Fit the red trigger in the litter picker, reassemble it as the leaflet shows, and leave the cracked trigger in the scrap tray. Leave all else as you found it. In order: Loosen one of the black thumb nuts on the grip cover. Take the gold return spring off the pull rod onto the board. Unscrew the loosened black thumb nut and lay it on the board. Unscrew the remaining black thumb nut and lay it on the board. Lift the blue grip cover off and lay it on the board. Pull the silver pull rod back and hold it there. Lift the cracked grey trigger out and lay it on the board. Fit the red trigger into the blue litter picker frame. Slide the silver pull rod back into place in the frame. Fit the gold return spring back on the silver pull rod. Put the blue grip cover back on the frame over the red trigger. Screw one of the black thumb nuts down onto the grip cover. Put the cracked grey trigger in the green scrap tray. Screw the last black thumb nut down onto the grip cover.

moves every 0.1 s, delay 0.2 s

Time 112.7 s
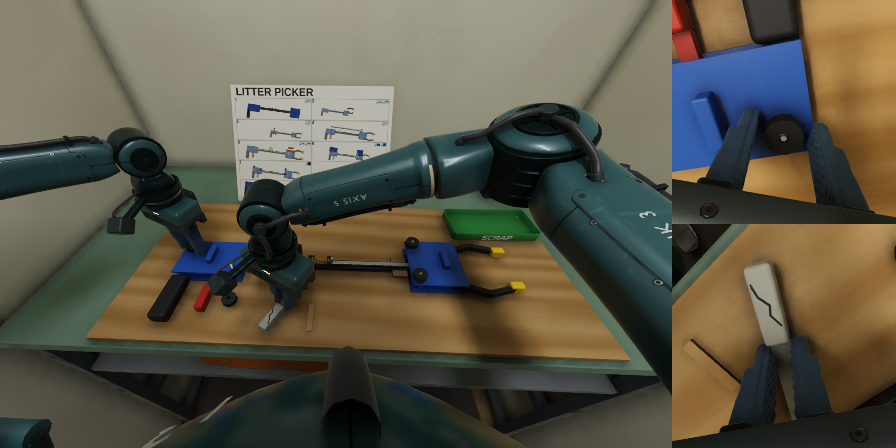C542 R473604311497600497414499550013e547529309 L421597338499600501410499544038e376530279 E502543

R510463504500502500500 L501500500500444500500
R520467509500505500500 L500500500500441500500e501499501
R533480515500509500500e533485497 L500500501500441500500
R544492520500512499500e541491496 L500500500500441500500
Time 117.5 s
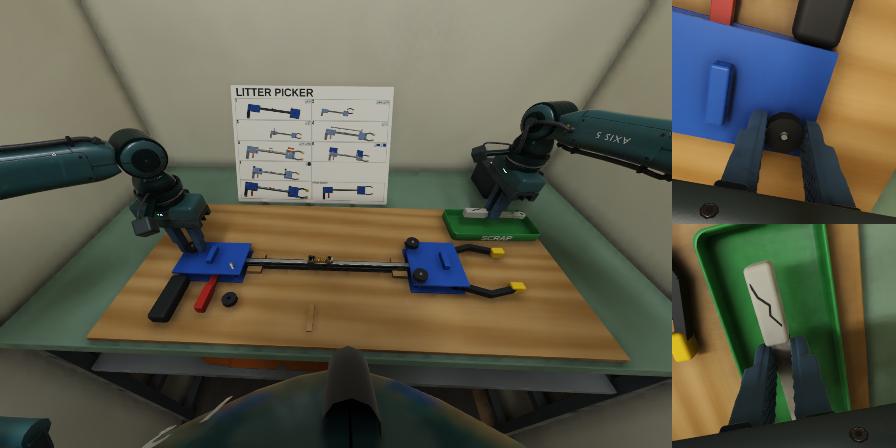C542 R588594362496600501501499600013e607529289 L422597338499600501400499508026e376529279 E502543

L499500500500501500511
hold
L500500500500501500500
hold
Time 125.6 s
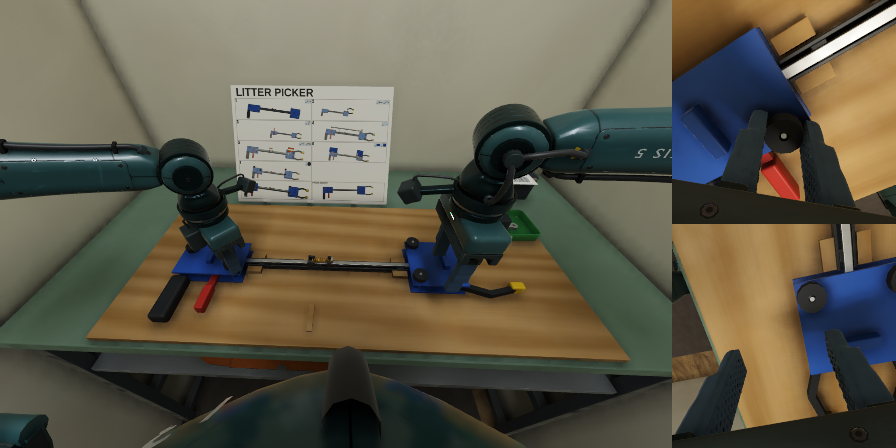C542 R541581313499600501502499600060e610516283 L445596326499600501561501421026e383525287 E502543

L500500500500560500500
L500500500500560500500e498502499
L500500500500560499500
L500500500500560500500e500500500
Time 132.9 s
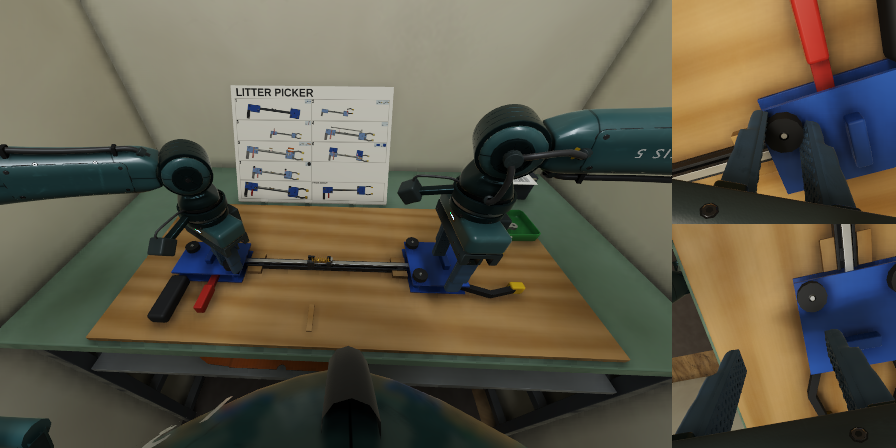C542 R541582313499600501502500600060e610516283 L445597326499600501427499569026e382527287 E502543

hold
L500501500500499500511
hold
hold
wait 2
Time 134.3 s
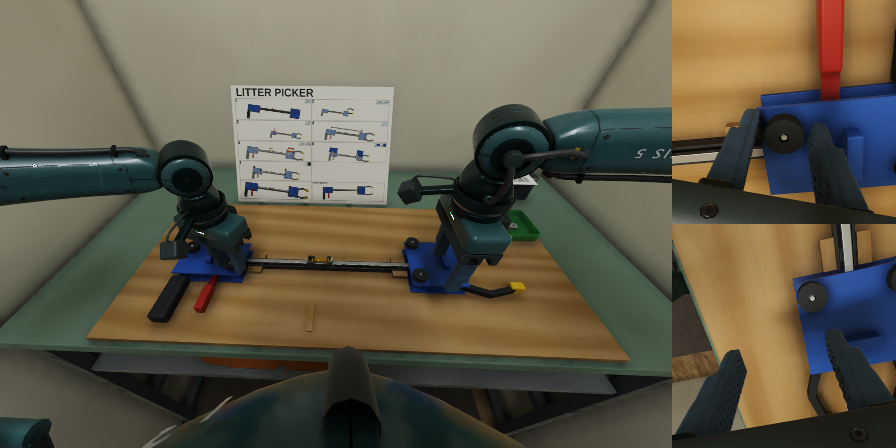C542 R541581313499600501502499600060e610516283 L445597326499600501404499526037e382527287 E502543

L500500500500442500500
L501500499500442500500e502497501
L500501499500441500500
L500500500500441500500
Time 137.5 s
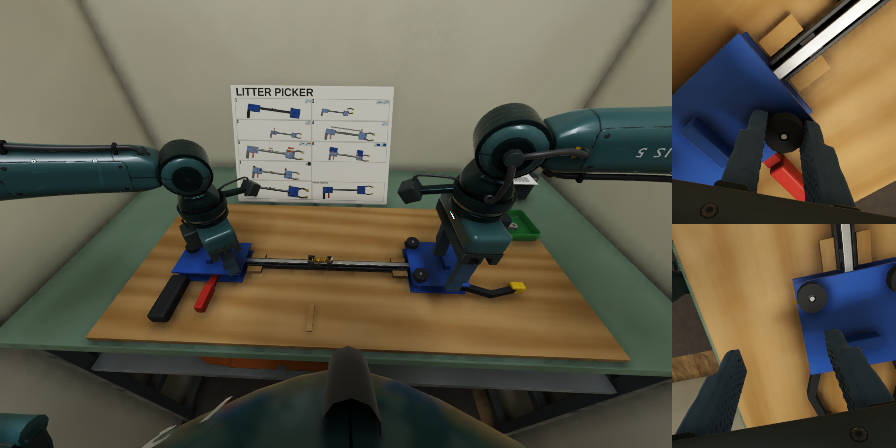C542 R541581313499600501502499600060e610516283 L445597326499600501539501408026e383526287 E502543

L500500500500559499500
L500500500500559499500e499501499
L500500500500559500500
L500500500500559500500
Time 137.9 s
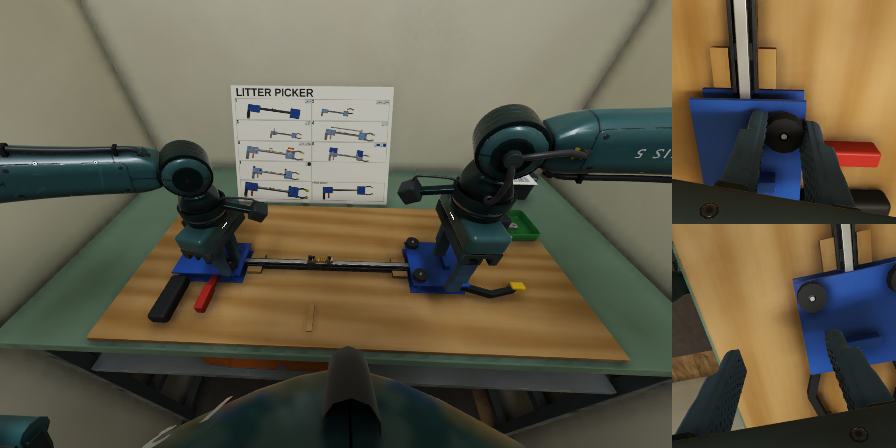C542 R541582313499600500502500600060e610516283 L445597326500600501466501406026e382526287 E502543

L500500500500559500500e500501500
L500500500501558500500
L500500500500558500500
L500500500500559500500e500499500
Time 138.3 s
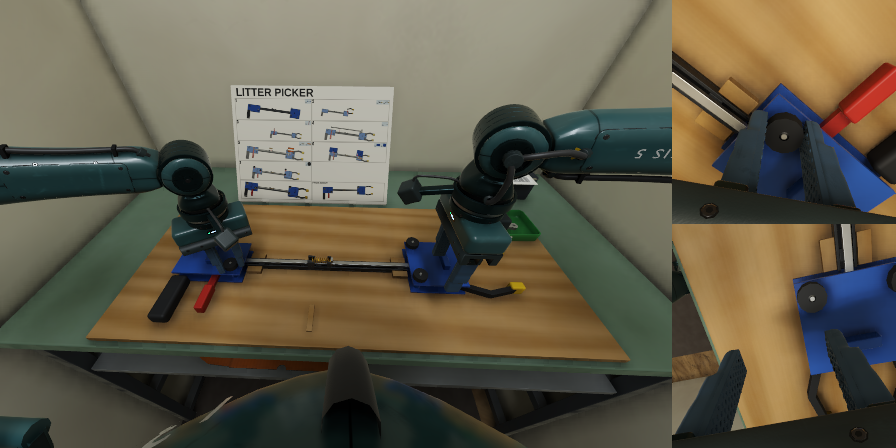C542 R541581313499600500502500600060e610516283 L445597326500600501406500465026e382527287 E502543

L500500500500559500500
L500500500500555500500
L500500500500535500500
hold
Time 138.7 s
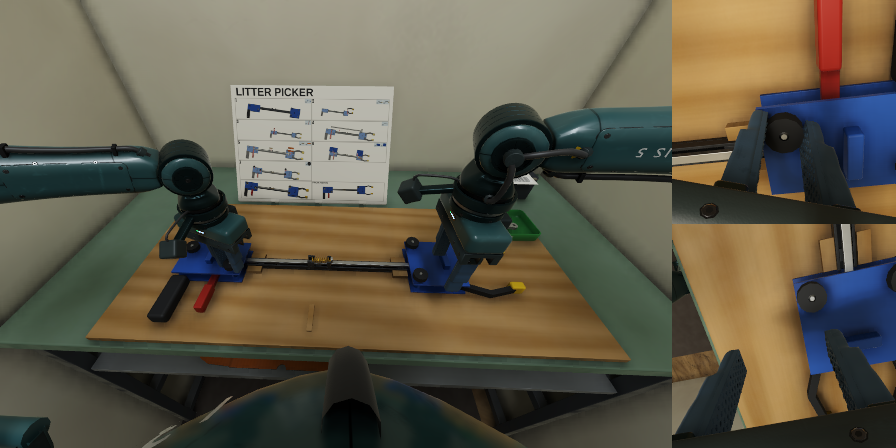C542 R541581313499600501502499600060e610516283 L445597326499600501417499556026e382527287 E502543

L500500500500502500500
hold
L500500500500500500511
hold
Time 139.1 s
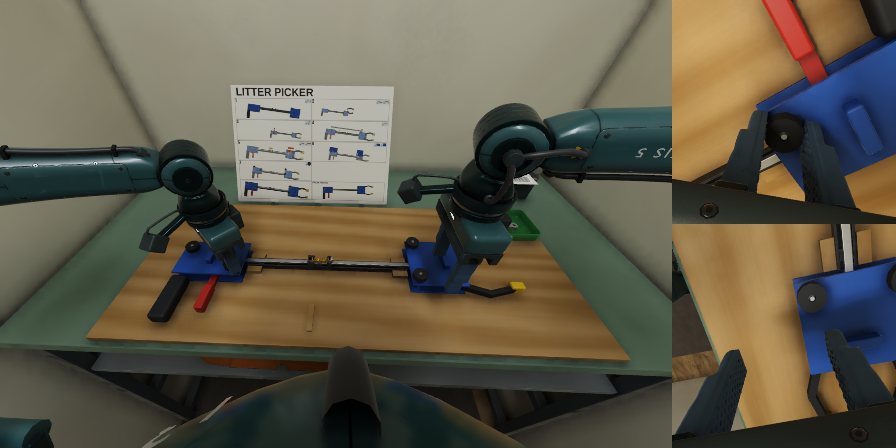C542 R541581313499600501502500600060e610516283 L445597326499600501431499572026e382527287 E502543

hold
hold
L500500500500496500500
L500500500500476500500e499497499
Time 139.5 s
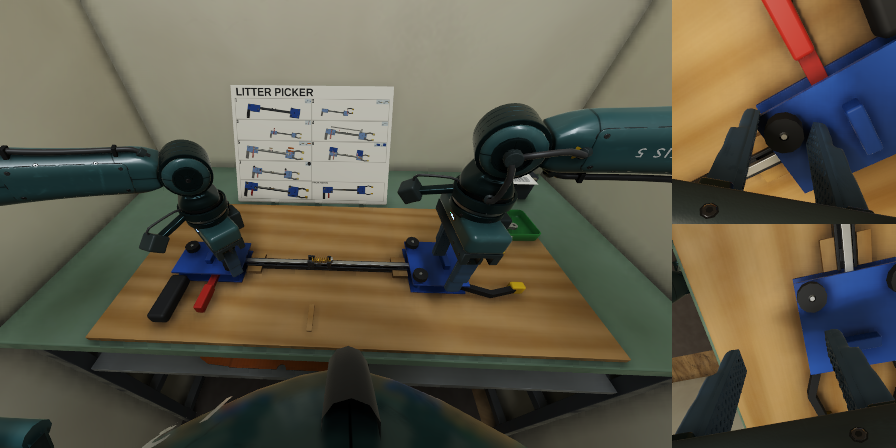C542 R541581313499600500502500600060e610516283 L445597326499600501431499572037e382527287 E502543

L500500500500455500500
L500500500500444500500
L500500500500442500500e500498500
L500500500500441500500
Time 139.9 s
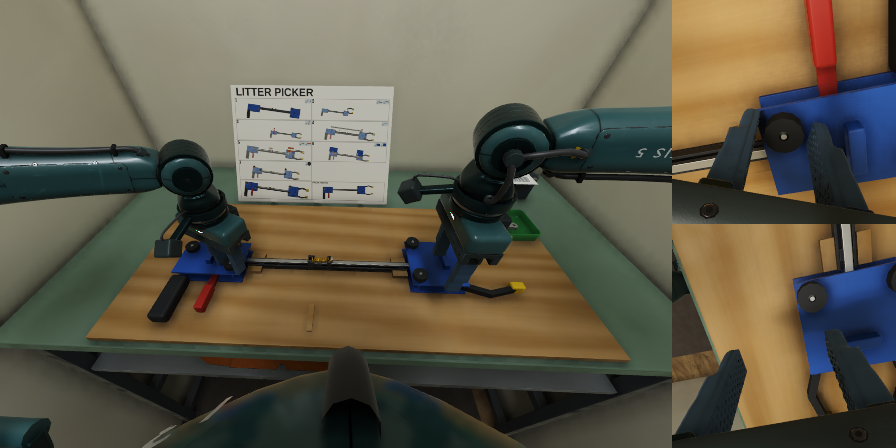C542 R541581313499600501502500600060e610516283 L445597326500600501403499526037e382527287 E502543

L501500500500441500500
L500501500500441500500e499498499
L500500500500442500500
L500500500500442500500
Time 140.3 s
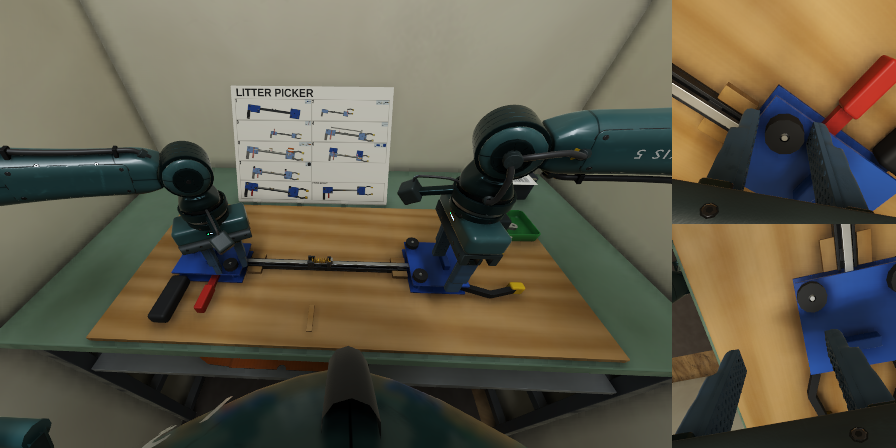C542 R541582313499600500502500600060e610516283 L445597326500600501417500444037e382527287 E502543

L500500500500441500500e502498501
L500500500500441500500
L500500500500441500500
L500500500500441500500e500497500
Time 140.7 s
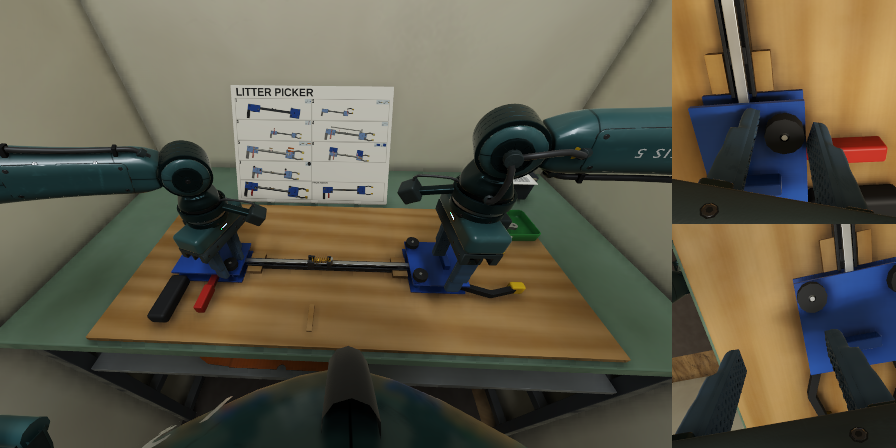C542 R541581313499600500502500600060e610516283 L445597327500600502488502401037e383526287 E502543

L500500500500441500500
L500499500500441500500
L500500500499441500500e500498500
L500500500500442499500
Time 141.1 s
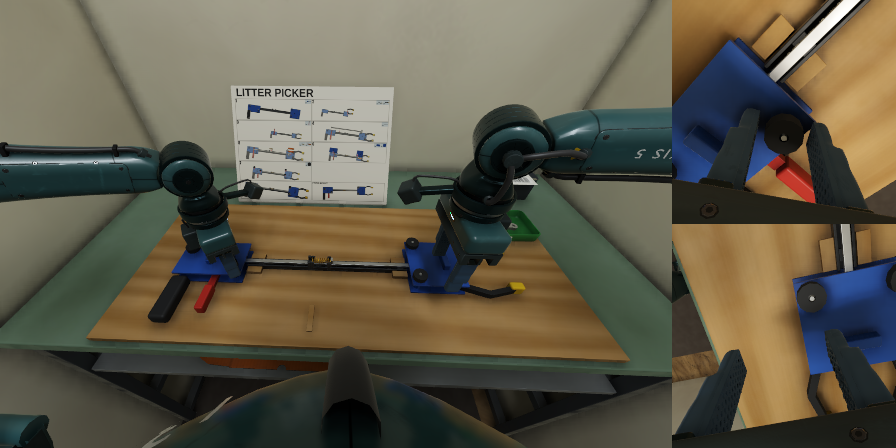C542 R541582313499600501502500600060e610516283 L445597326499600502567502426037e383526287 E502543

L500500500500442500500
L500500500500441500500e501497500
L500500500500442500500
L500500500500442500500
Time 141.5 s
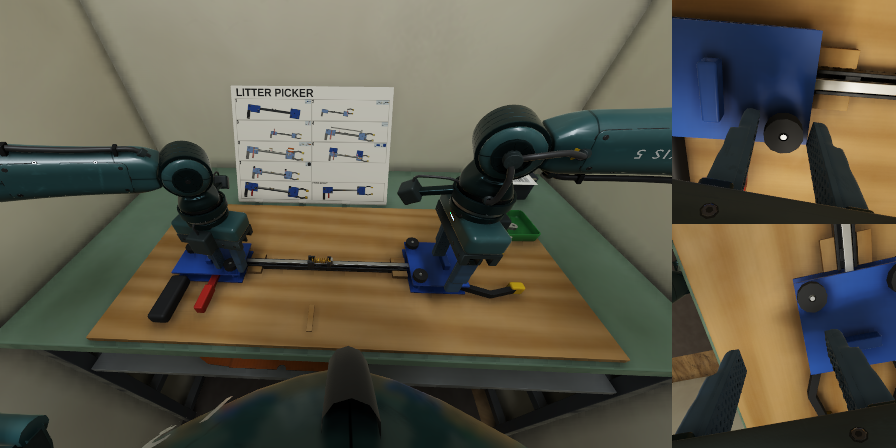C542 R541582313499600500502500600060e610516283 L445597326500600501600500492037e383525287 E502543

L500500500500445500464e500498500
L500500500500465500500
L500500500500487500500
hold
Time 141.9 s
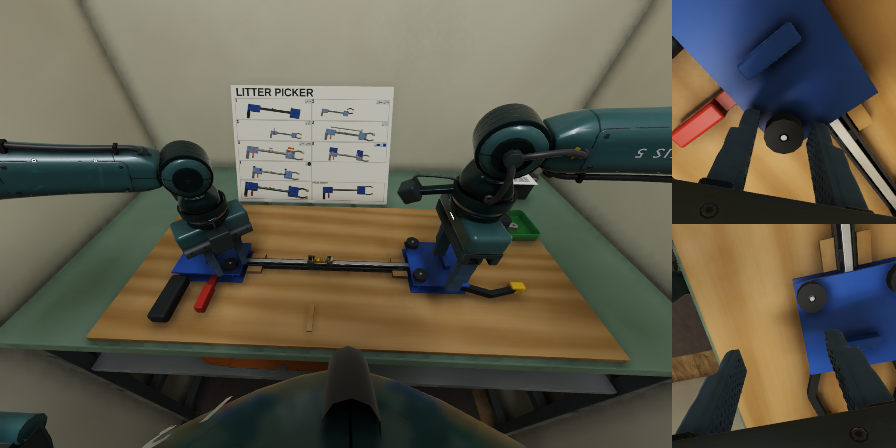C542 R541581313499600501502499600060e610516283 L445597327499600501575499566032e383524287 E502543

hold
hold
L500500500500504500500
L500501500500524500500
L500501500500546500500
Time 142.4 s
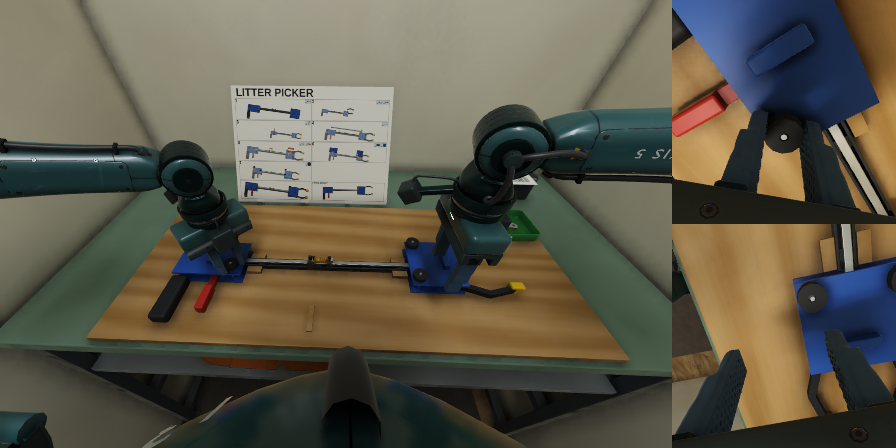C542 R541582313499600500502500600060e610516283 L445597326499600501573499569026e383524287 E502543

L500501500500557500500e500501500
L500501500500559500500
L500501500500560500500e500500500
L500501500500560500500
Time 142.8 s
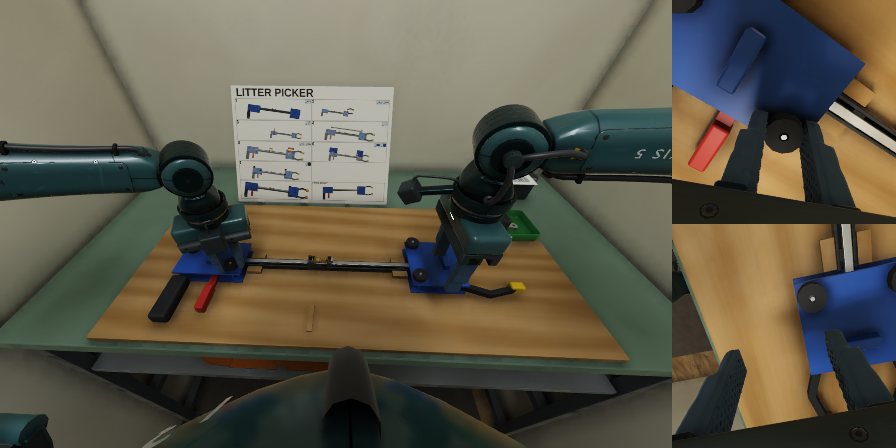C542 R541581313499600500502500600060e610516283 L445597327499600501599500511026e383525287 E502543

L500501500500560500500
L500501500500560500500e500501500
L500501500500559500500
L500501500500559500500
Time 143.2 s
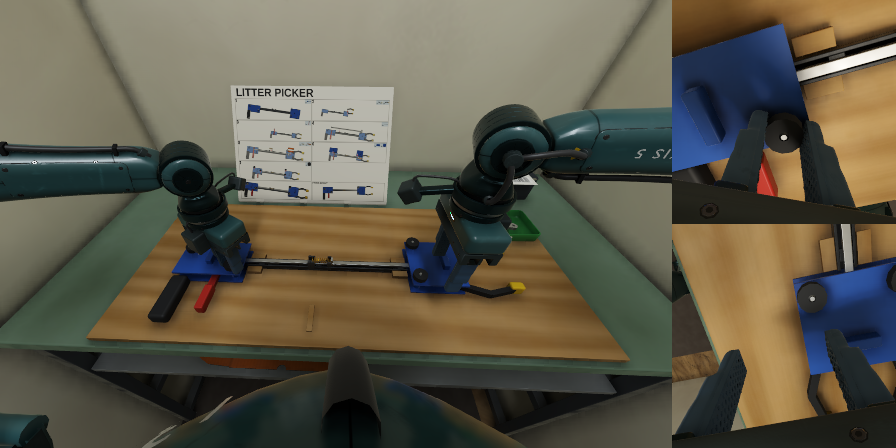C542 R541582313499600501502499600060e610516283 L445597327500600501579501439026e383526287 E502543

L500501500500560500500e500501500
L500501500500560500500
L500501500500560500500
L500501500500559500500e501501501
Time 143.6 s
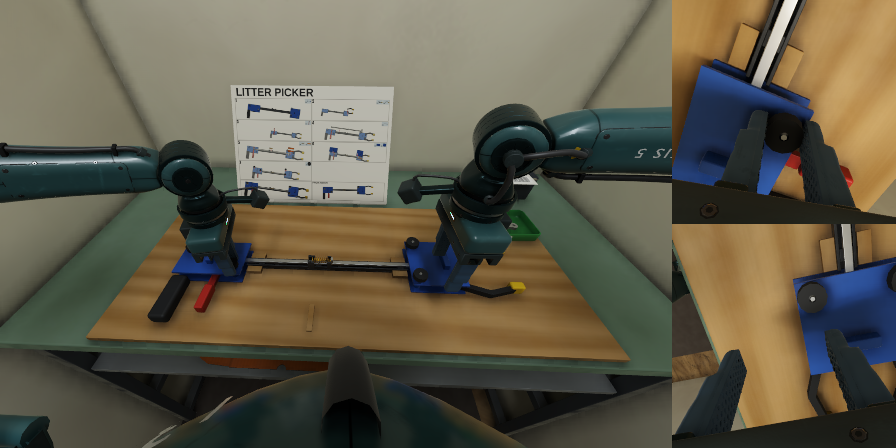C542 R541581313499600501502499600060e610516283 L445597326500600501504501400026e383526287 E502543

L500501500500559500500
L500501500500560500500
L500501500500560500500e501501501
L500501500500560500500
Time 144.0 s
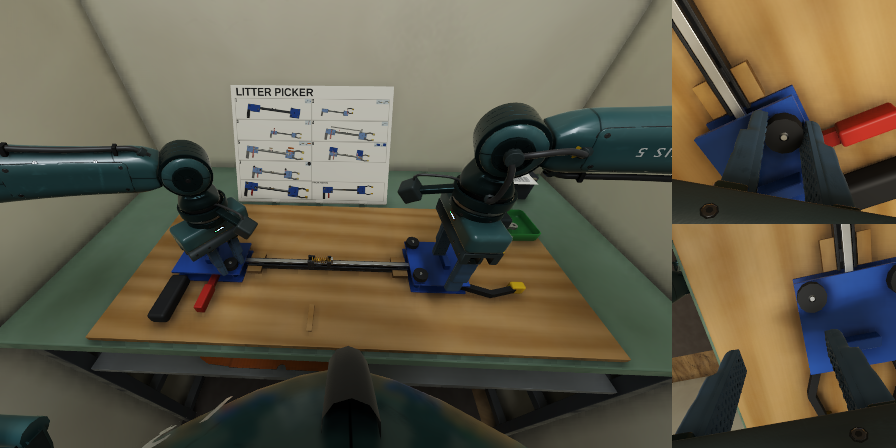C542 R541581313499600501502499600060e610516283 L445597326500600501426501432026e383526287 E502543

L500501500500560500500
L500501500500556500500e500500500
L500501500500536500500
L500501500500514500500
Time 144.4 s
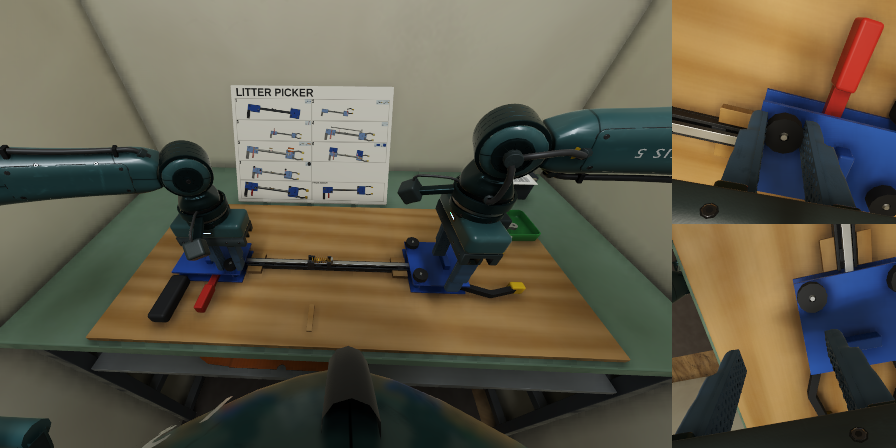C542 R541581313499600501502499600060e610516283 L445597326500600501401499512026e382527287 E502543

hold
L500501500500501500500
L500501500500501500513
hold
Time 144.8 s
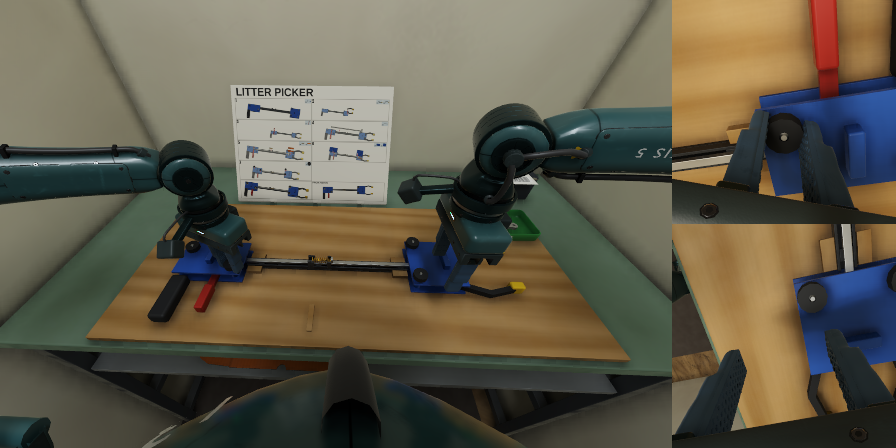C542 R541581313499600501502500600060e610516283 L445597326500600501409499542024e382527287 E502543

hold
hold
L500497500
L500487500
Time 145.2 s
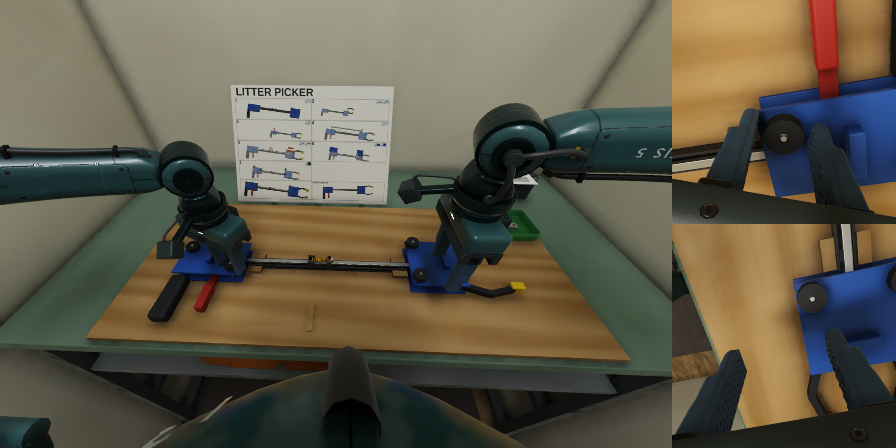C542 R541581313499600500502500600060e610516283 L445597326499600501410499543037e382527287 E502543

L498476499500500500523
L491470495
L484471490
L476475484
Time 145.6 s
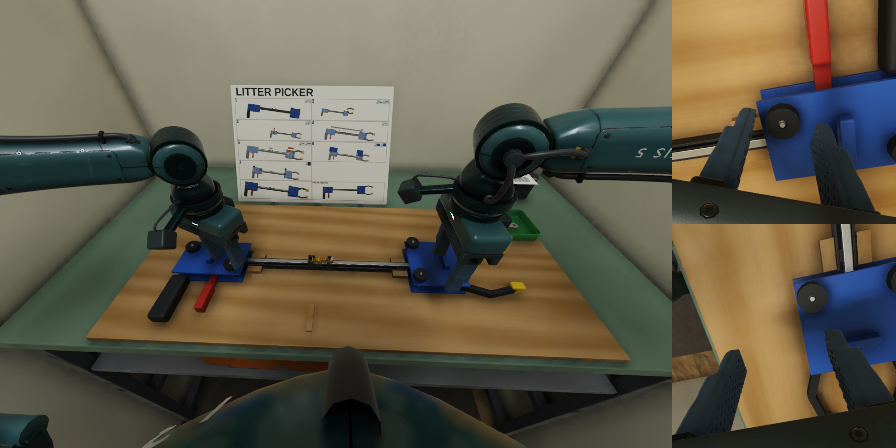C542 R541581313499600500502500600060e610516283 L444590326500600501410499543047e382525286 E502543

L470479480500500500500
L468480479
L470481480
L481488487
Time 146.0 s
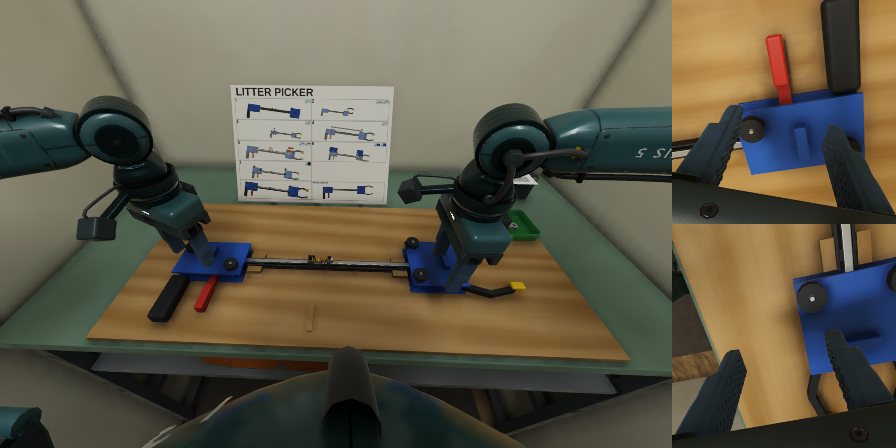C542 R541581313499600500502500600060e610516283 L434580319500600502410499543060e374524275 E502543

hold
hold
hold
hold
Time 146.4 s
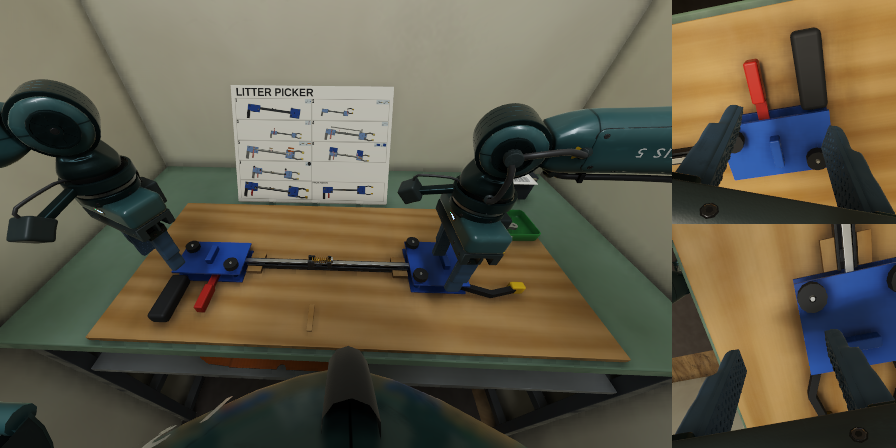C542 R541581313499600500502500600060e610516283 L427576314500600501410499543060e369526266 E502543

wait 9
L499500500
hold
hold
hold
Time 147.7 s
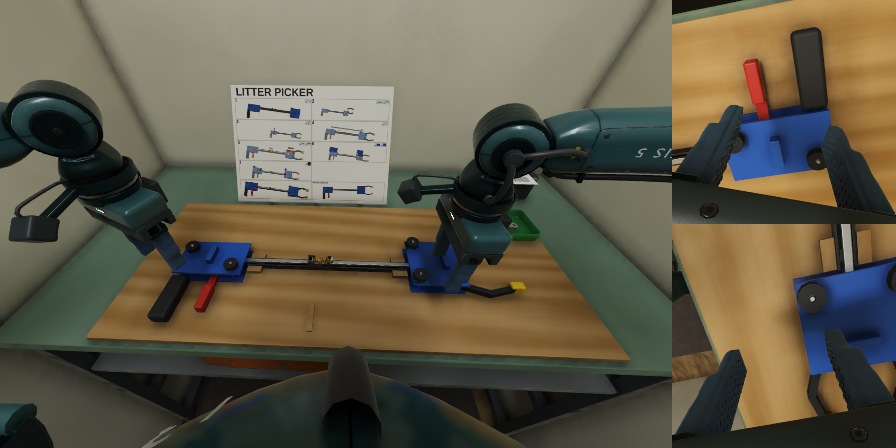C542 R541581313499600501502500600060e610516283 L427576314500600501410499543060e369526266 E502543

done
